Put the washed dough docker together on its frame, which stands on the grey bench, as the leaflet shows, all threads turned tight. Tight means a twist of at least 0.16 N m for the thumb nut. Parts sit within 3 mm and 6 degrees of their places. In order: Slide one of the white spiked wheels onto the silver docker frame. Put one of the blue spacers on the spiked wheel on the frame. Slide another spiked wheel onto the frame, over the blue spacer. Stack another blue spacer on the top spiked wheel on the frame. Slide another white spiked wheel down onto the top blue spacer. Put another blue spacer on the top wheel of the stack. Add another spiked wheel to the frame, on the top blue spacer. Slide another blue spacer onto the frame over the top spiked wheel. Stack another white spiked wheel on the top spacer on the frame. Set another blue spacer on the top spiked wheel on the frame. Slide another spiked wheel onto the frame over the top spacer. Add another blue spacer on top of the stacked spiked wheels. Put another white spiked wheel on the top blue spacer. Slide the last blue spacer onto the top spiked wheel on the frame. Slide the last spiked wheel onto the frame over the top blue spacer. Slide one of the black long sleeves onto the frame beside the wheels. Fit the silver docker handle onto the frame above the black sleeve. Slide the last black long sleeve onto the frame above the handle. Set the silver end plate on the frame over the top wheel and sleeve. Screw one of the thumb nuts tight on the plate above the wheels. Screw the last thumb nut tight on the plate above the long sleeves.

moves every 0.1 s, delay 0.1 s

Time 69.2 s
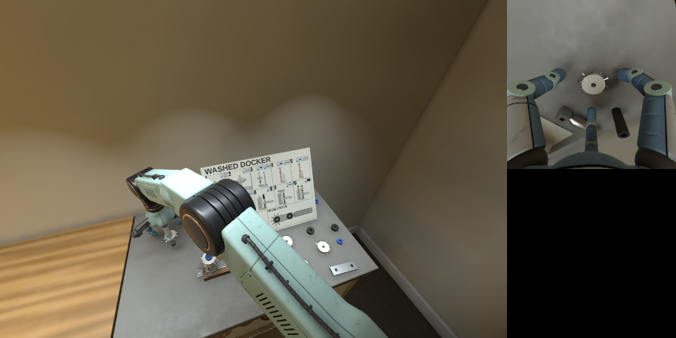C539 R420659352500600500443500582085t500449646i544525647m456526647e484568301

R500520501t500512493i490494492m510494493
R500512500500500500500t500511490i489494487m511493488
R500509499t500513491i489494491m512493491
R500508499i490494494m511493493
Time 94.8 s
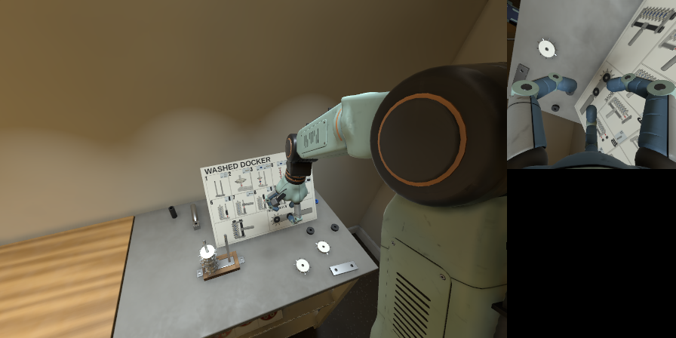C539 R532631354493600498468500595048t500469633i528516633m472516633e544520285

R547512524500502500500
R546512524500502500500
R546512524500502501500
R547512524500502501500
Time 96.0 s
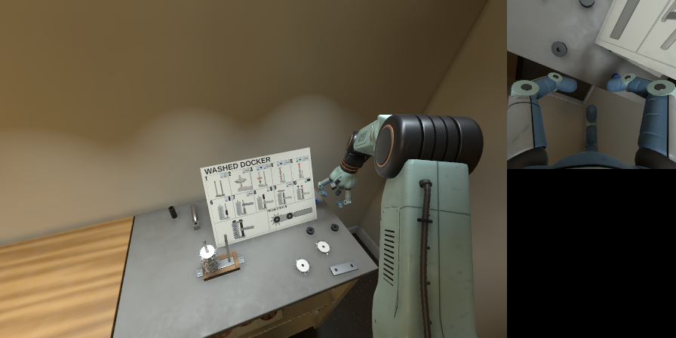C539 R581646383488599497477500597048t500469633i528516633m472516633e564542313

R492518522501497499500
R486520520501493499500
R483520516502488500500
R483519513502486500500
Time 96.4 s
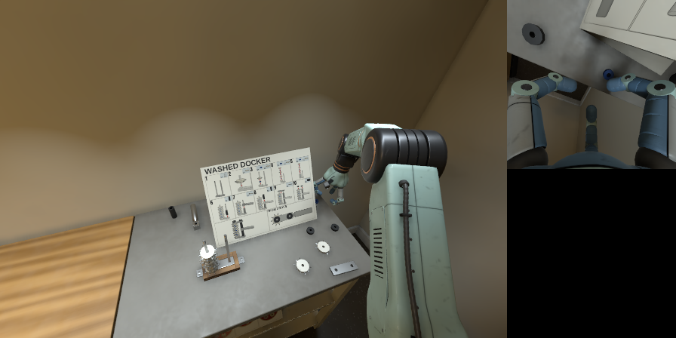C539 R578654392489599496473501596048t500469633i528516633m472516633e564552320

R484517509502487500500
R487515506502489500500
R491513503501492500500
R495512501501495500500
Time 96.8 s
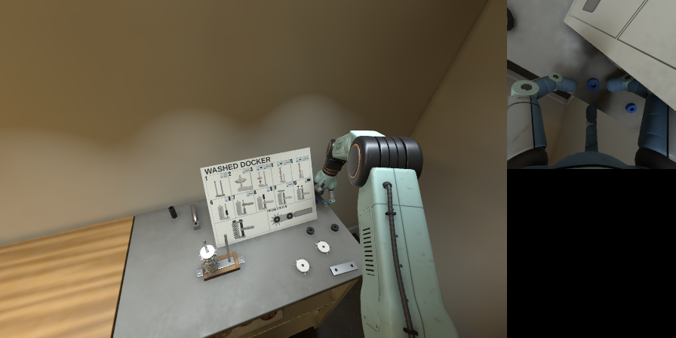C539 R572661396490599497455499589048t500469633i528516633m472516633e561557324

R498507500
R500502500500499500500
hold
R500500500
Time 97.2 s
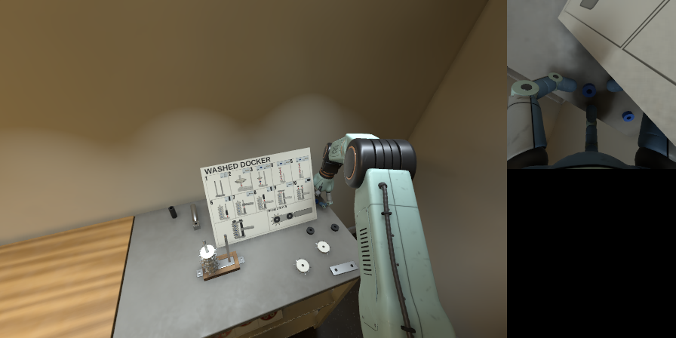C539 R571665396490599497451498587048t500469633i528516633m472516633e561559325

hold
hold
R501506501t500511500i490494500m510494500
R501511501
R501508501t500510500i489494500m510494500
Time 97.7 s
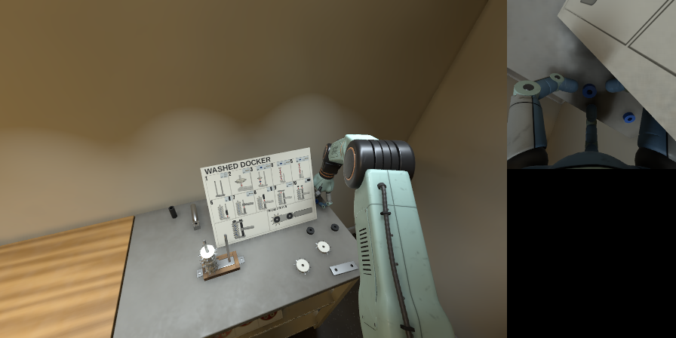C539 R571666397490599497451498587038t500474633i524514633m476514633e561560326

R500503500t500511500i489494500m511494500
Rt500509500i490494500m510494500
Rt500508500i495497500m504498500
Rt500498498i496498497m503498498
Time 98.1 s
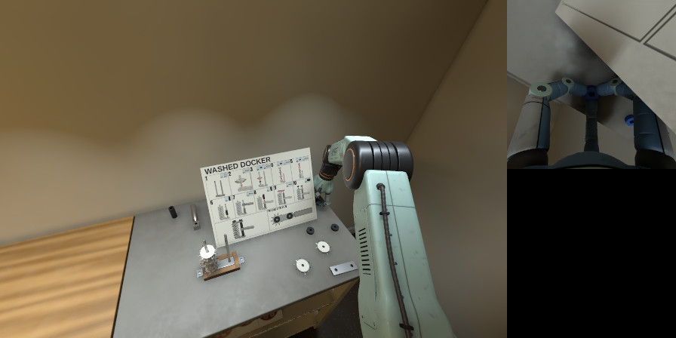C539 R571667397490599497451498587016t500484634i514508635m486508634e561561326

R500501500t500503494i490494491m509495492
R501495500t500507491i485491486m514491487
R503486499500501500500t500510492i485492487m515492488
R512478495500503501500t500510493i486492489m514492489
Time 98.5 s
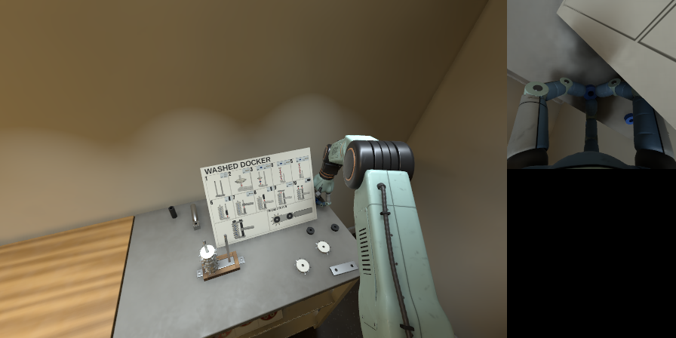C539 R571666397490599497451498587016t500482632i513508632m487507631e561560326

R520474491499505501500m514492490
R522475487499503501500
R520477484500500501500
R511481482501496501500
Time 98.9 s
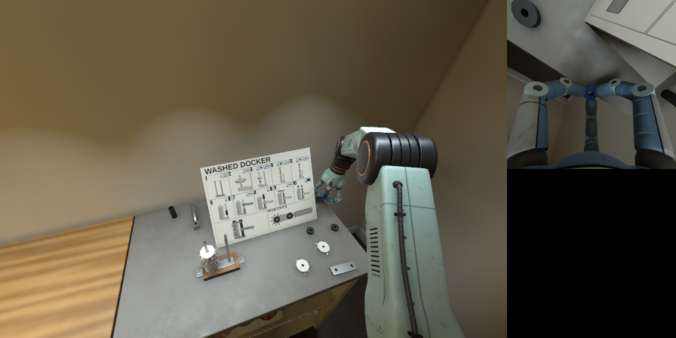C539 R579655392489599497455498589016t500482632i513508632m487507632e564553321

R503483481501493501500
R494486480500492501500
R488487480500493500500
R479487480500495500500i487491490m513492490
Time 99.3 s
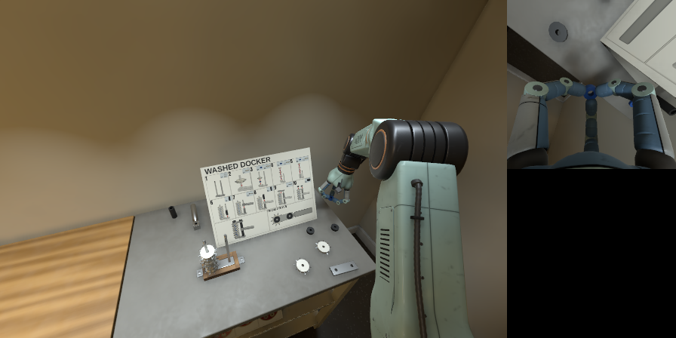C539 R579648384488599497446496584016t500482632i513508632m487507632e564544315

R471487479500497500500
R463487478500498499500
R459487476
R456487476500499499500
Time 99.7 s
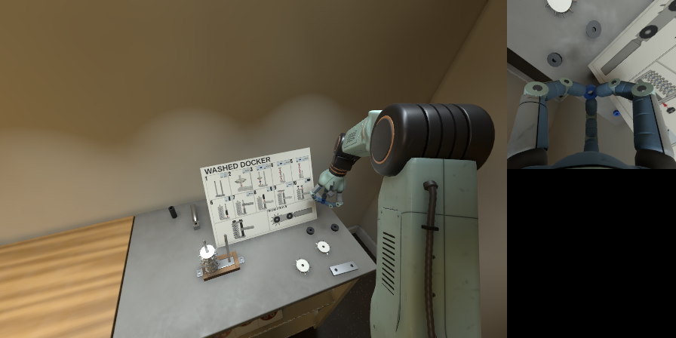C539 R566643374489599498443496582016t500482632i513507632m487507632e557535306

R455488476
R455488477
R455488477499500500500i487490489m513491490
R455488477
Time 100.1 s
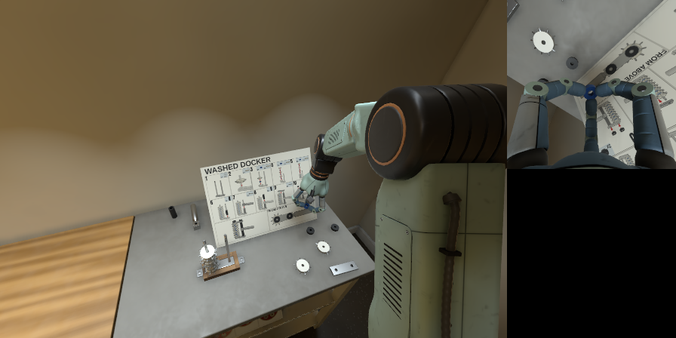C539 R544637363490600498442496582016t500482632i513507632m487507632e547524294

R455488477500500499500
R455488477
R455488477
R455488477499500500500
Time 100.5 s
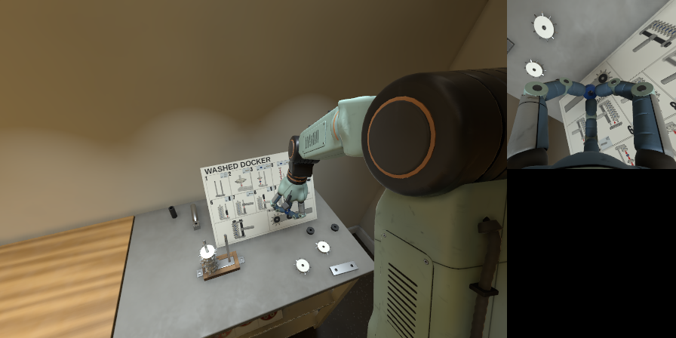C539 R526632354492600498442497582016t500482632i513507632m487507632e542520286

R455488477
R455488477500500500500
R455488477500499499500
R455488477
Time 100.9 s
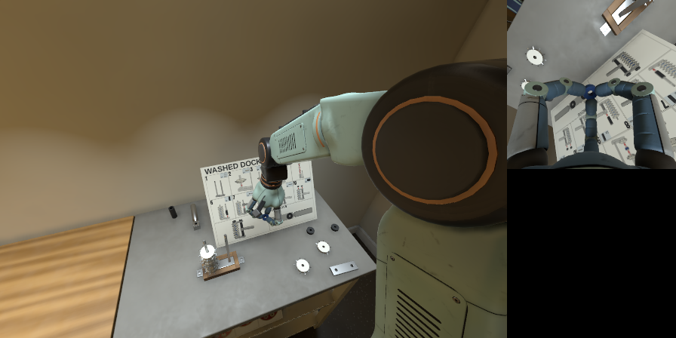C539 R504626343493600498442498581016t500482632i513507632m487507632e537517277

R455488477
R454488477499500500500i488490489m512491489
R456488477
R457489478500500500500
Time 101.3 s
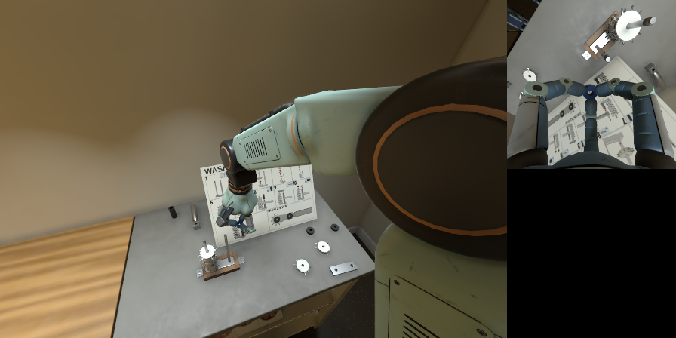C539 R485621333494600498442499581016t500482632i513507632m487507631e533516273

R459490479500500500500
R464491482m511491491
R471493485499500500500
R478494489
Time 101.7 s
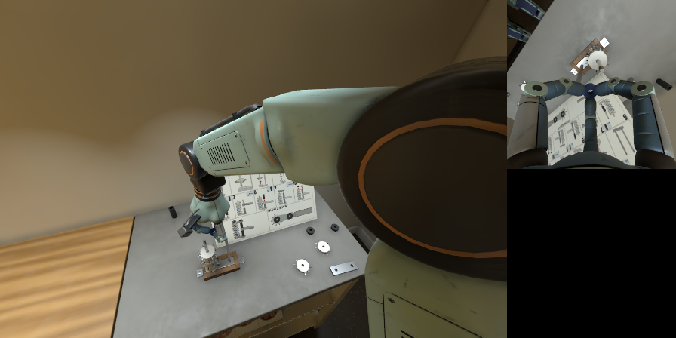C539 R470618325495600498442499581016t500481632i514506632m487506631e530516272

R484496492500500500500
R491498495
hold
hold
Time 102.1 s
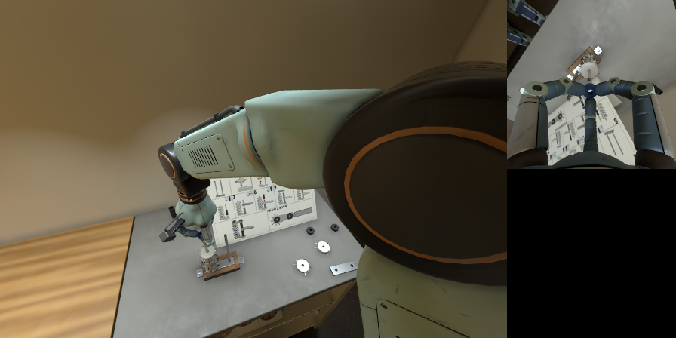C539 R465616322496600498442499581016t500481632i514506632m487506631e527517272

hold
hold
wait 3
R501506501499500502500
R502512502498500504500
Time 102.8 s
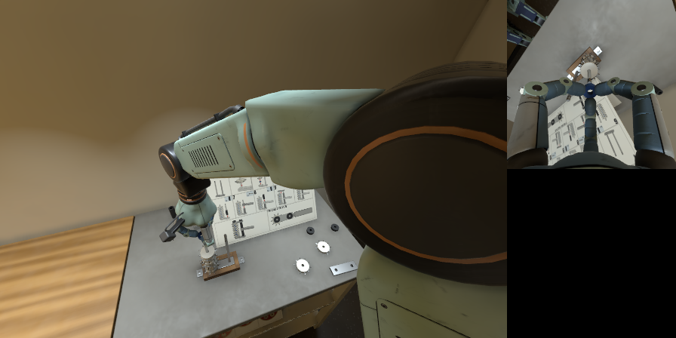C539 R465616322495600498442499581016t500481632i514506632m487506631e527517272

R502513502
R500512501
R499511500
R500509499
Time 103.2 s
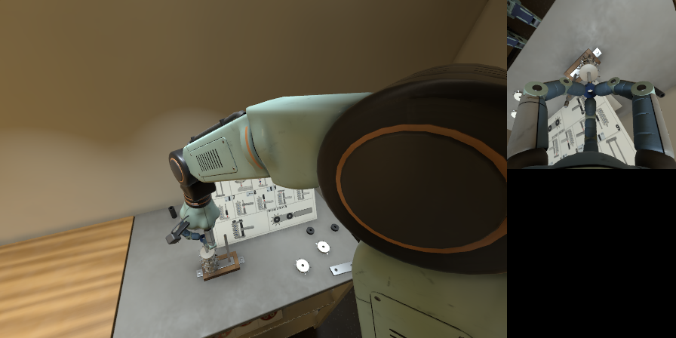C539 R465621323492600496442498581016t500481632i514506632m487506631e526518274

Rt500511492i487491489m510492492
R500501500
hold
hold
R500503500
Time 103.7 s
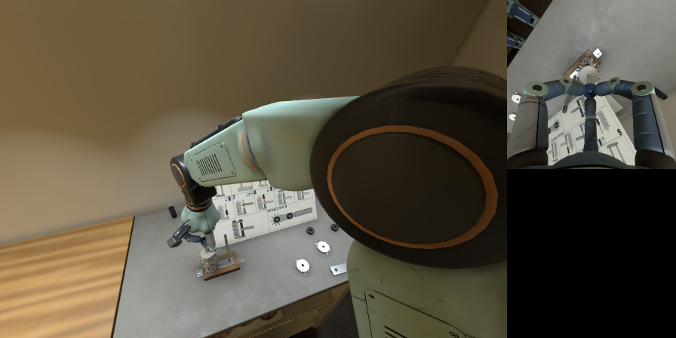C539 R465624323492600496442498581016t500481632i514506632m487506631e526518274

R500506500
R500508500
R500507500
R500505500
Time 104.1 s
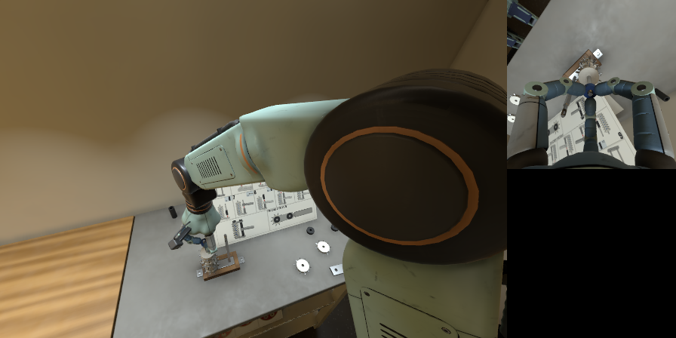C539 R465626323492600496442498581016t500481632i514506632m487506631e525519275

hold
hold
hold
R500512500t500506496i493495495m505496497
R500524500t500500501i499500500m501500500
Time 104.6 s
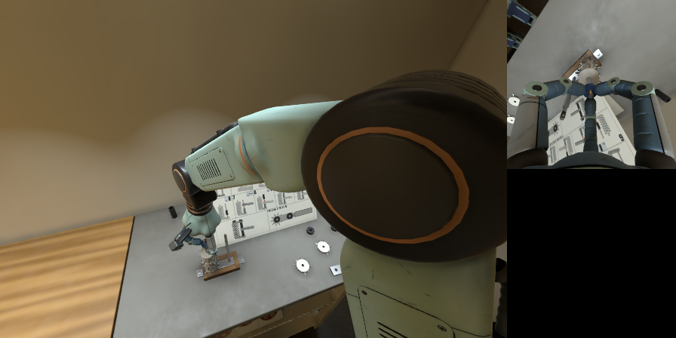C539 R465627323492600496442498581016t500481632i514506632m487506631e524519275

R500525500t500498500i502501500m498501500
R500517500t500495500i504502500m496502500
R501501500t500489500i511507500m490506501
R500485500t500486505i520513510m481512511
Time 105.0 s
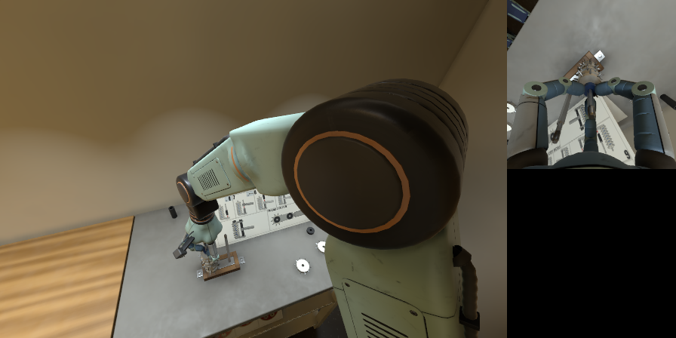C539 R465636323492600496442499581019t500480632i515506632m485506631e521521279

R500470500t500478513i525516514m475516515
R502463500t500479513i520513512m481512512
R510463504500504500500i512508506m487509506
R521470508499508499500
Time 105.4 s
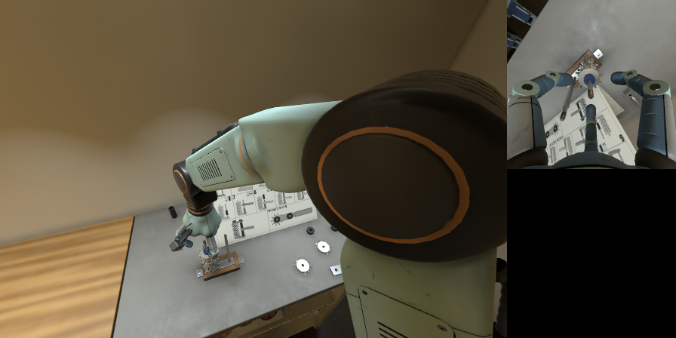C539 R465625323492600496442498581071t500457644i539522645m462521645e525518275

R534486512499513498500t500497501
R542502515499516498500t500499500i501501500m498501500
R546513514500515498500t500499500
R547518512500514498500t500499500
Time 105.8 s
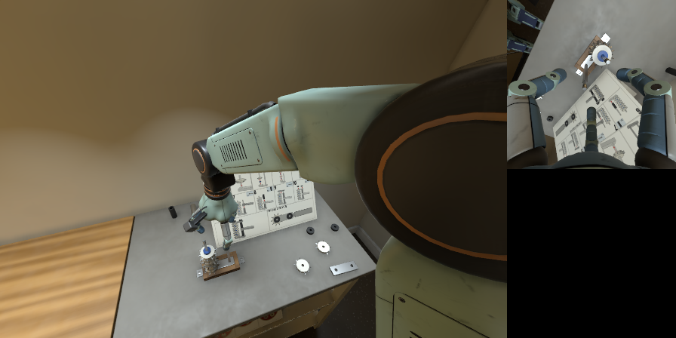C539 R478619327492600496457500590084t500450647i544525647m457525647e533515271

R546521506500509498500
R545523500501503498500
R545524496501499497500
R544525494501497497500
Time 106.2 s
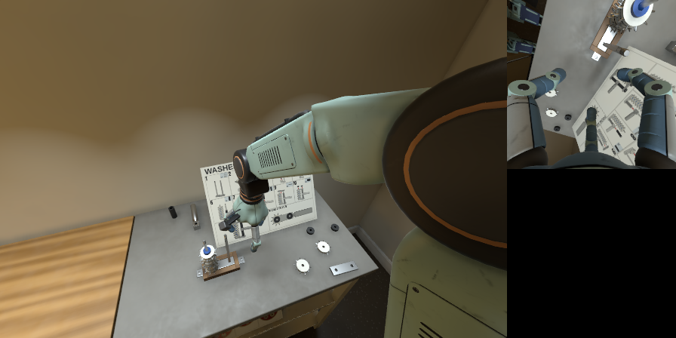C539 R499627330494600498470500595086t500449647i544525647m456525646e537514270

R544526493501496498500
R543525493501495498500
R544526492501495498500
R543526492501495498500
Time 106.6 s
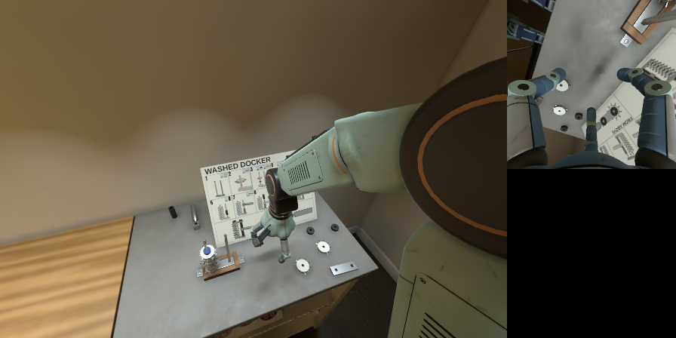C539 R518638328497600499464500593086t500449647i544525647m456525646e540514271

R540526493501496498500
R535526493501496498500
R528525494500496498500
R521523496
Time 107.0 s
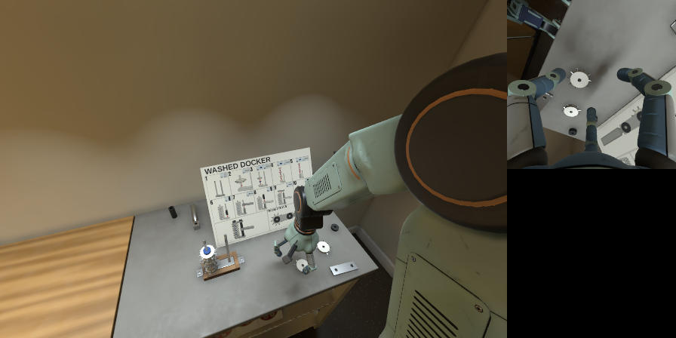C539 R535650324499600500458500591086t500449647i544525647m456525646e542516276

R513520498500499499500
R506515499
R502508499
R500503500
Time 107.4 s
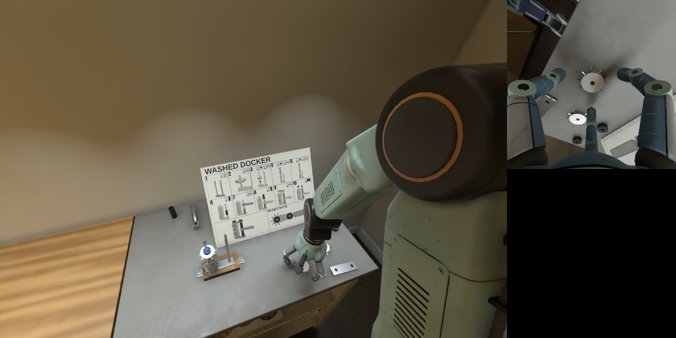C539 R542659323500600499456500590086t500449647i544525647m456525646e543519284

hold
hold
hold
R500512500t500511495i490494494m511494494
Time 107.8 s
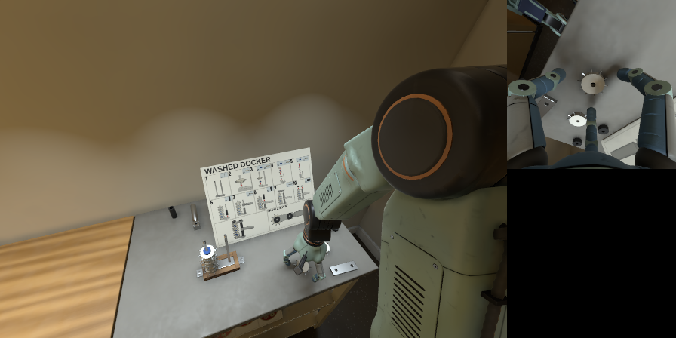C539 R542659323500600499456500590086t500449647i544525647m456525646e543519284

R500522500t500512494
R500520501t500512493i489494492m511494492
R500512501501500500500t500511491i488493490m512493490
R500508500t500512491i489494492m511494492
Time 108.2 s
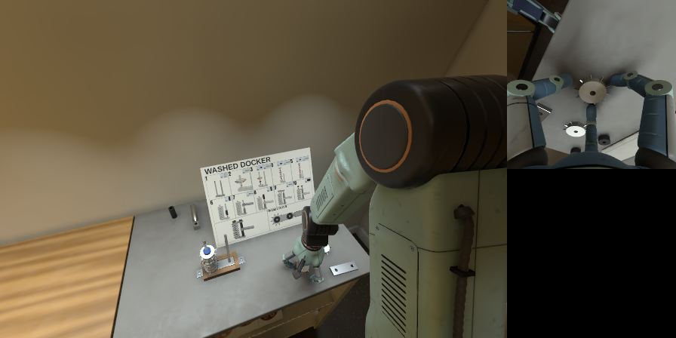C539 R542666323500600499456501590060t500461640i533519639m467519639e542523290

R500508500t500510494i491495495m510494495
Ri492496498m508496498
Rt500502500i499500499m501500499
Rt500503500
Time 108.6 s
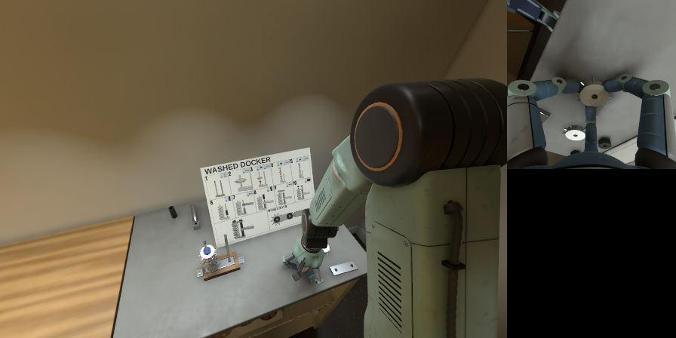C539 R542668323500600500456500590039t500473633i525513633m476513633e542524293

R500502500t500506500m500501500
Rt500509500
Rt500501499i497499499m503500499
Rt500501498i493497497m507497497
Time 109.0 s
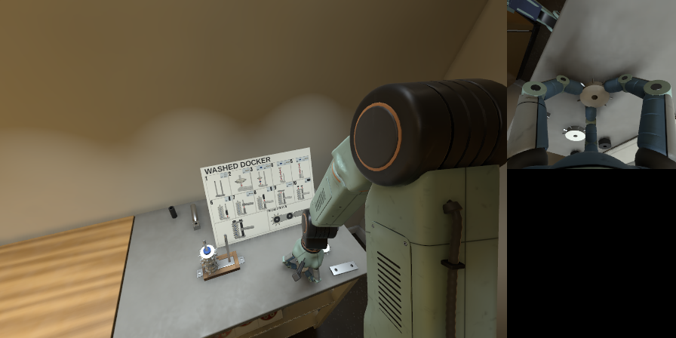C539 R542668323500600500456500590036t500478633i525514632m475514632e542524293

R500500501t500503496i489494494m511494494
R500494500t500505497i488494495m511494495
R498486500i489496495
R490477499500499500500
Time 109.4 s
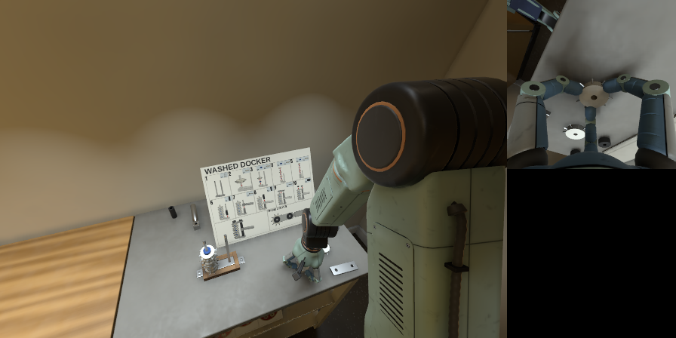C539 R542666323500600500456500590035t500478631i524512632m476512631e542524292

R481470499500498500500
R472467499500498500500m511496495
R465466498500498500500
R461467498499497500500
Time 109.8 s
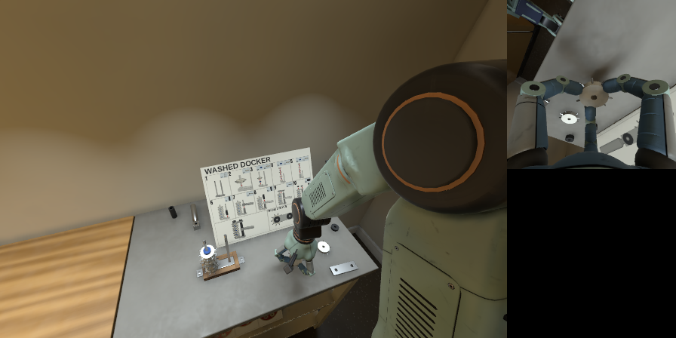C539 R532653323500600501454500589035t500478631i524512632m476512631e541517280

R460468498499497500500
R459469498500498501500
R459470498500498501500
R459470498499497501500
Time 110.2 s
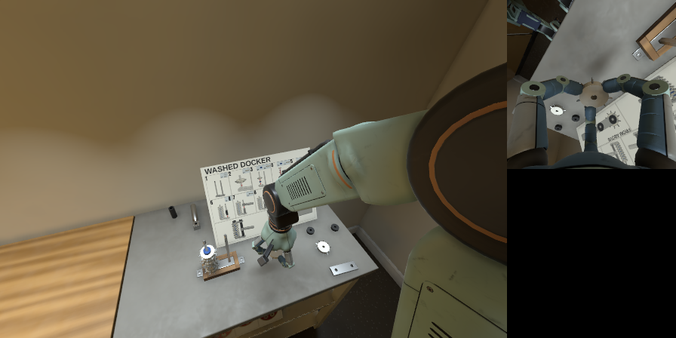C539 R515639322500600501451499587035t500478631i524512632m476512631e540514269

R459470498499497501500
R459471499500497500500
R458472499500497500500
R457473499499498501500
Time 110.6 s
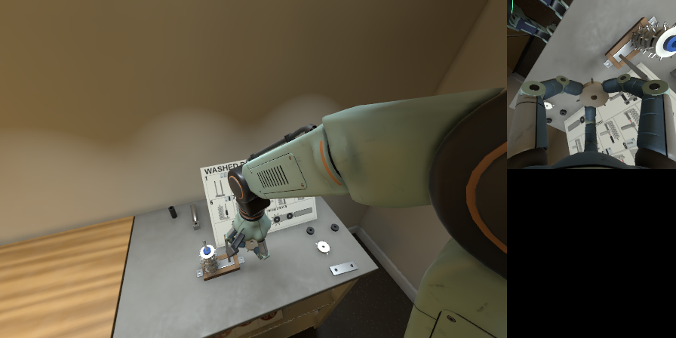C539 R497626321501600501447500585035t500478631i524512632m476512631e539513265

R457475500499498501500
R458478500500497501500
R460481500500497500500
R466483500500497500500
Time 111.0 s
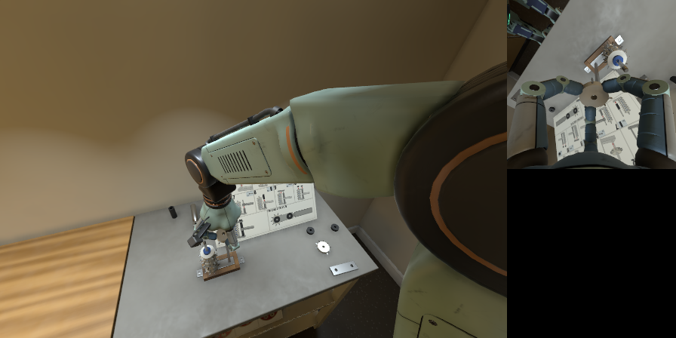C539 R476615321501600500443500582035t500478631i524512632m476512631e533514268

R471486501
R478490500500499501500
R484493500500499501500
R492496500
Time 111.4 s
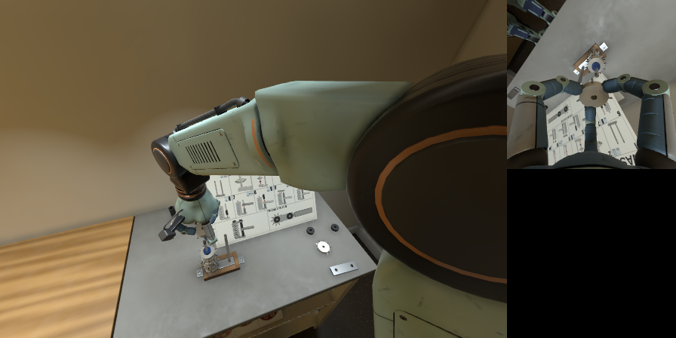C539 R467610321500600500441500581035t500478631i524512632m476512631e529516269

hold
R500500500
hold
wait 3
R500510500
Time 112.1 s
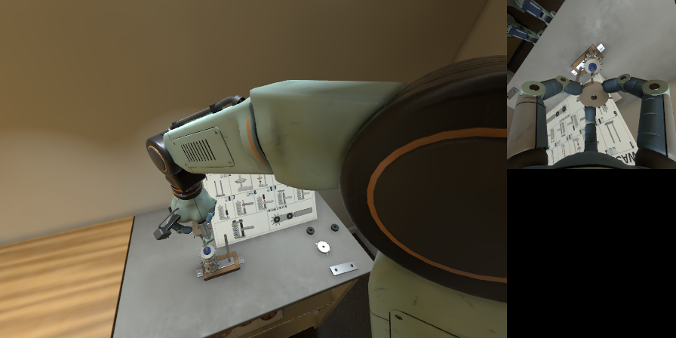C539 R466610321500600500441500581035t500478631i524512632m476512631e528516270

R500520501
R500523501
R500521500
R501519500
